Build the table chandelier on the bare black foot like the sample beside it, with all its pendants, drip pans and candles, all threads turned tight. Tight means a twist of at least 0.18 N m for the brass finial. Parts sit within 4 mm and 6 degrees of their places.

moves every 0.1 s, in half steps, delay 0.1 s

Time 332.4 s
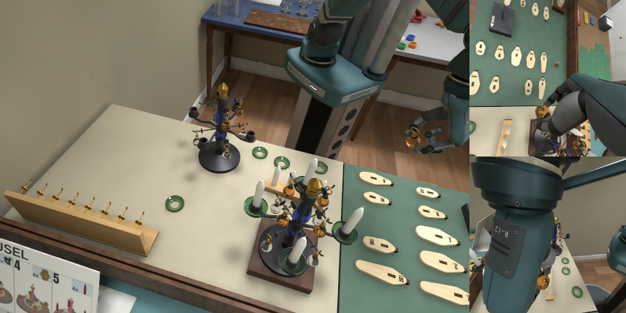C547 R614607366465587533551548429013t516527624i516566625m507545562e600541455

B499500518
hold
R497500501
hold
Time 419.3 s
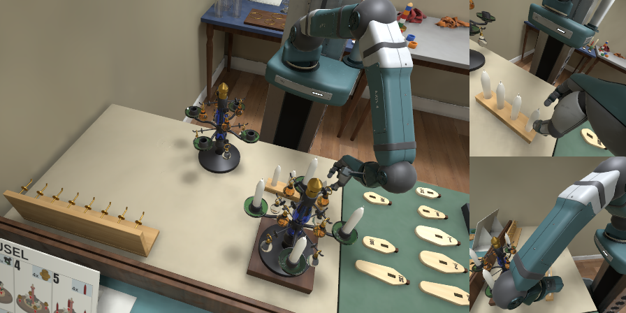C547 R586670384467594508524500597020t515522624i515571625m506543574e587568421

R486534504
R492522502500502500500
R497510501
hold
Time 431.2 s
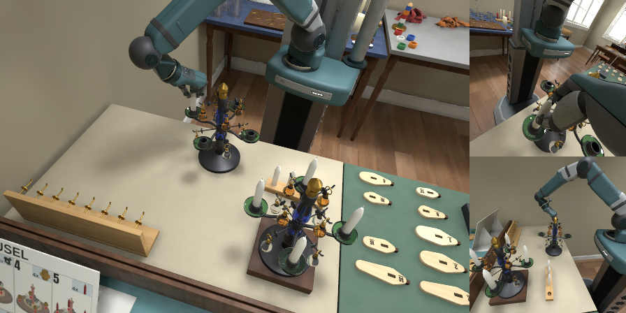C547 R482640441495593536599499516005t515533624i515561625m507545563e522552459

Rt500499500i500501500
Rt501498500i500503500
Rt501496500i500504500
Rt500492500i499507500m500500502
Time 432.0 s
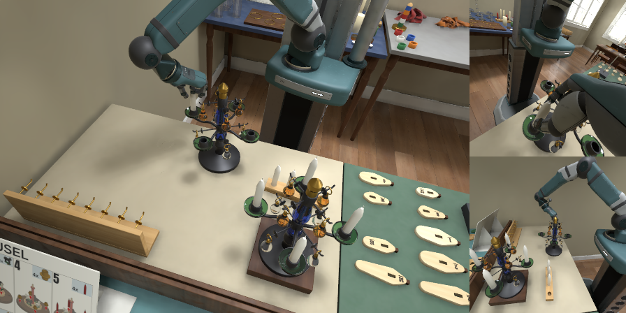C547 R482640441495593536599499516016t515525624i515569625m507543570e522551459

Rm499500502
Rm500500502
hold
Rm500501501
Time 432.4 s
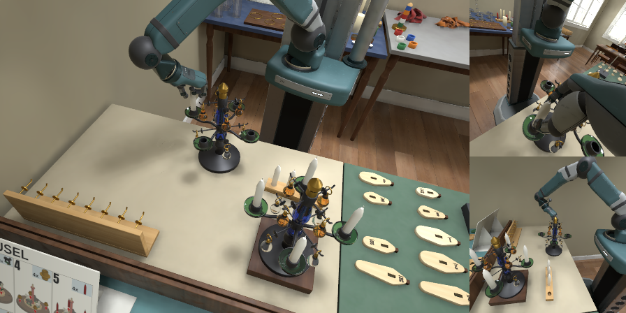C547 R482640441495593536599499516017t515524624i515570625m506543573e522551459

hold
hold
hold
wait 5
R503474490500498500500t500498500i500502500
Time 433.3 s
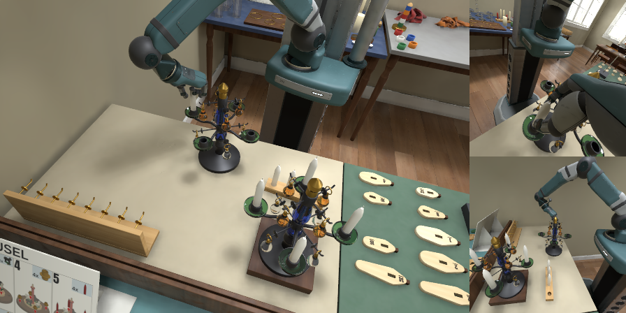C547 R482640441495593536599499516017t515524624i515570625m506544574e522551459

R505448480501496503500
R509430464504504514500i500501500
R515426451507514527500
R517428443509524537500
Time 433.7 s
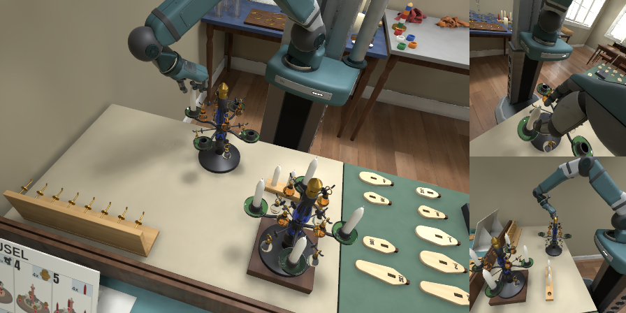C547 R483629435489592538599506515020t515523624i515571625m506544574e528547458

R518430441508532542500
R515432442506538542500
R515434442501540542500
R514436443498542540500
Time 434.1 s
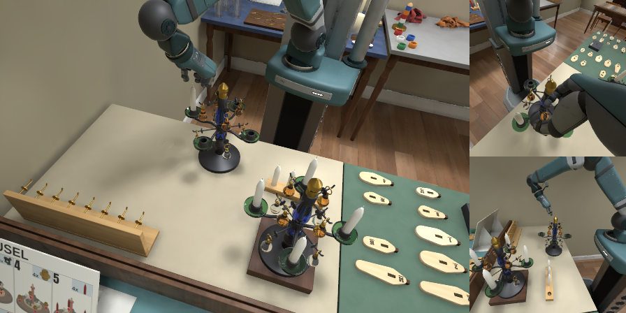C547 R486614423473584547593535493020t515523624i515571625m506544574e536542458

R513436445495542536500
R510442450494540531500
R508452458493534524500
R504472477495520513500
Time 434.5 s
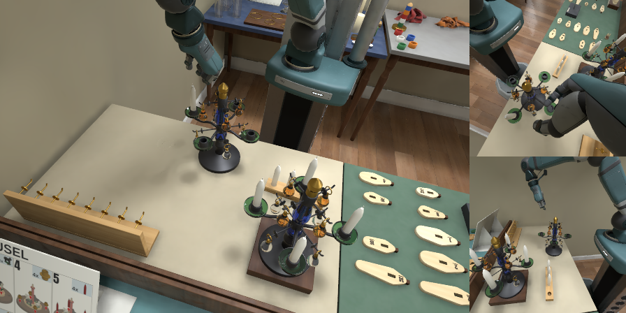C547 R488601412467578554576555466020t515523624i515571625m506544574e541540457

hold
hold
R499500502500500500500
R500500500 B499500500
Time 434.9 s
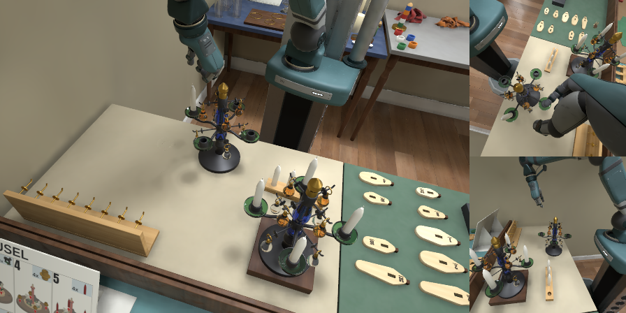C547 R489599410467577554572558461020t515523624i515571625m506544574e541540458

B492500500
B479500501
B464500501
B451500502
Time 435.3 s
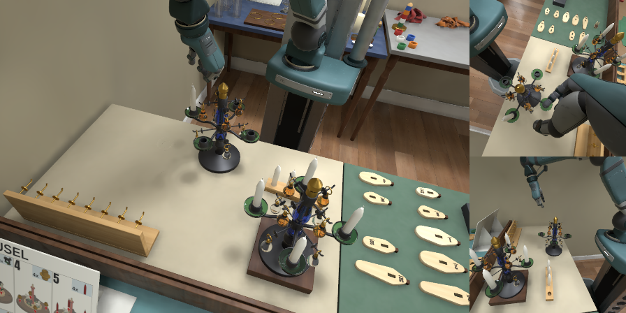C547 R491599414468577555572558461020t515523624i515571625m506544574e545540464

B442500502
B439500502
B441500502
B446500502
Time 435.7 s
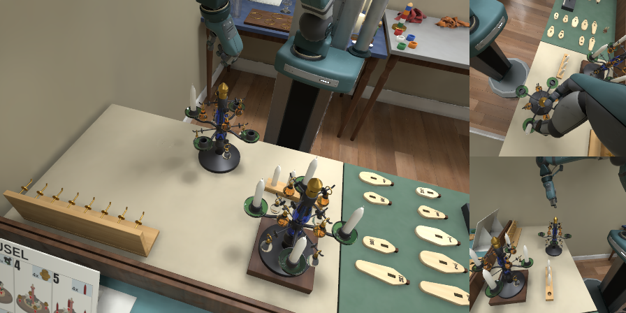C547 R503599435467577554572558461020t515523624i515571625m506544574e556540486

B455500502
B468500501
B484500501
hold
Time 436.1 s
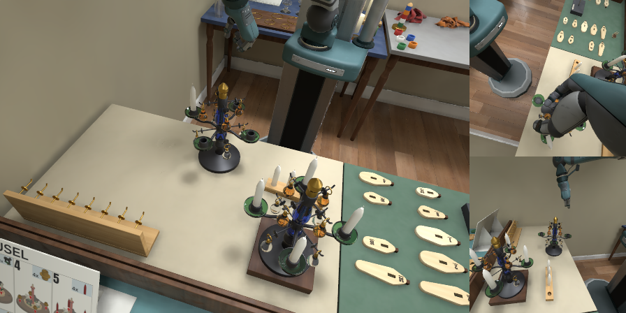C547 R511599451467578554572558461020t515523624i515571625m506544574e563540499

hold
hold
hold
hold
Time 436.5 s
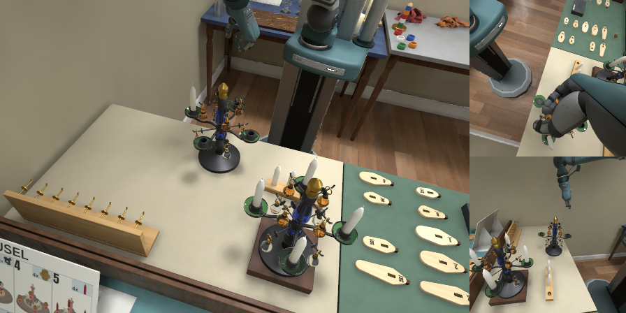C547 R511599450467577554572558461020t515523624i515571625m506544574e563540498

hold
R513524482496516511500
R526548462489534519500
R540566447483546525500
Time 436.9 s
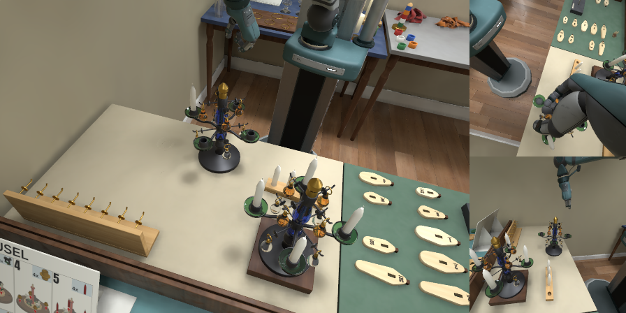C547 R513602448467577555566560455020t515523624i515571625m506544574e565539498

R541574441479552525500
R541576441475556523500
R541576441473556519500
R540576442470556515500
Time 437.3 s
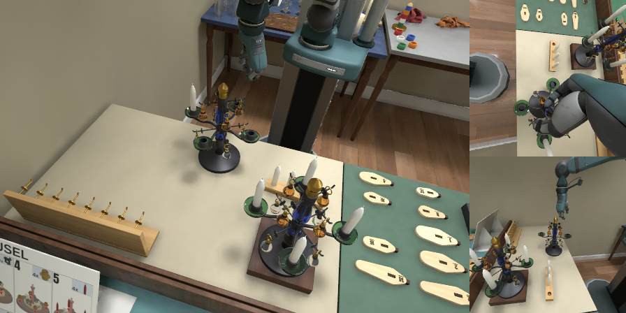C547 R521617435475580555533560427020t515523624i515571625m506544574e570537498

R542574443466556511500
R542572443464556507500
R542572443463556504500
R542574443462556499500
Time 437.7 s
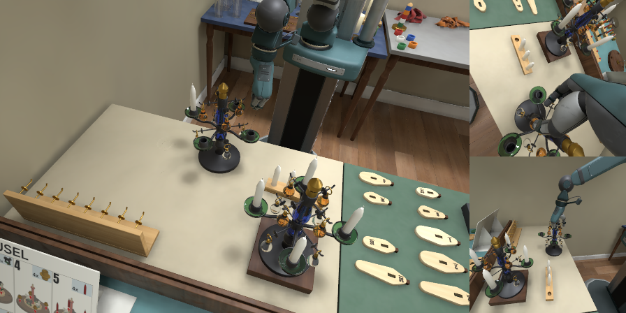C547 R530633423489590543495542410020t515523624i515571625m506544574e573537497

R543572446459554495500
R542572448458552492500
R543572449459550488500
R542574448459548483500
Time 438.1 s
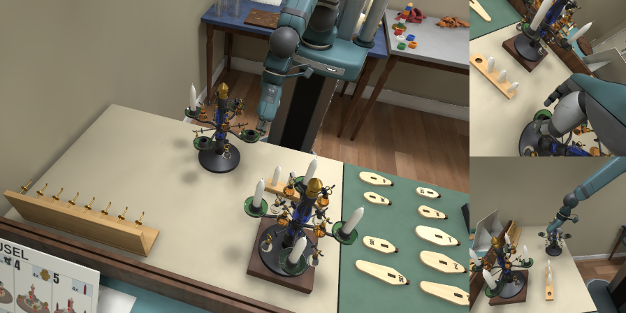C547 R539649411505598517461518410020t515523624i515571625m506544574e574539492

R540570451460544482500
R532558461463536484500
R525542473473526487500
R513524485484514491500
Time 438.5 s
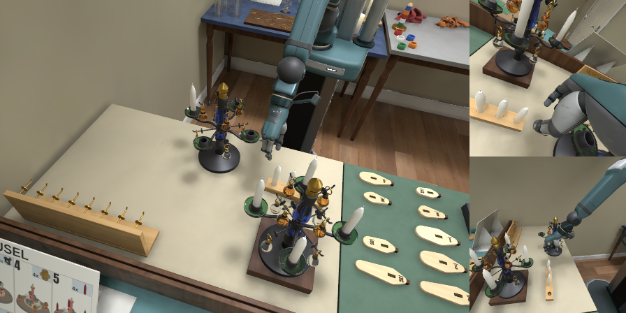C547 R547662400519597486436501423020t515523624i515571625m506544574e574544485

hold
hold
hold
R504516498500498500500
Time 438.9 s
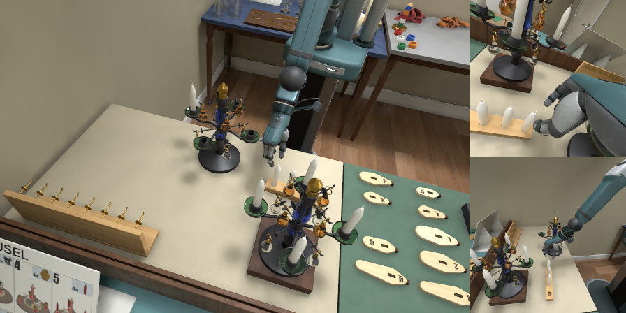C547 R547664399520597483434500425020t515523624i515571625m506544574e574545484

R510534494500496500500
R511548493
R511548493500496500500
R507536495
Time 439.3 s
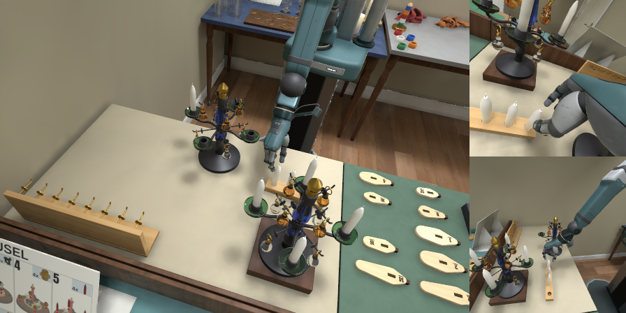C547 R549671398520597483436500423020t515523624i515571625m506544574e573550479

R505522496
R501510498
hold
hold
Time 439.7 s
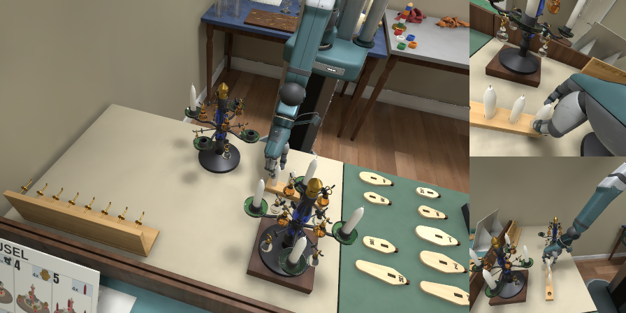C547 R550675397520597484436500423020t515523624i515571625m506544574e572552477

hold
R500500500t500505500i500495500
hold
Rt500505500i500495500
Rt500504500i500494500
